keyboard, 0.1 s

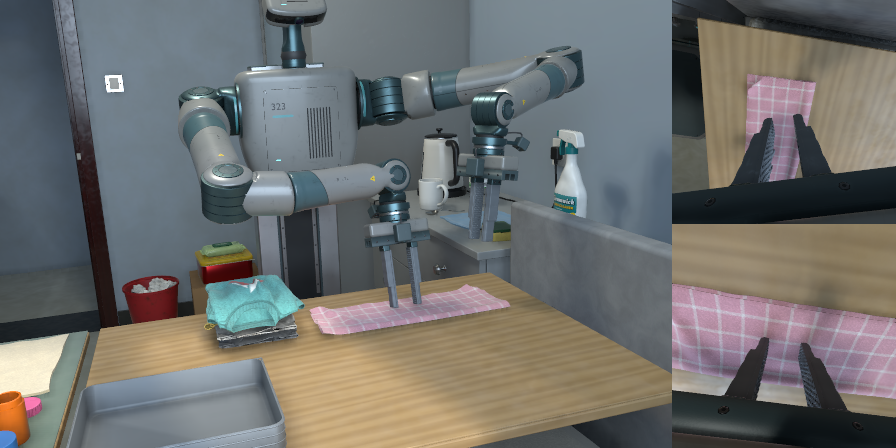R 120 458 1230, 8 97 -25, 96 0 28, 40. L 286 334 1269, -12 99 -11, 54 -3 -84, 26. Base. Camera 478, -1 23 97, 100 5 0

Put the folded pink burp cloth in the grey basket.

R> x3
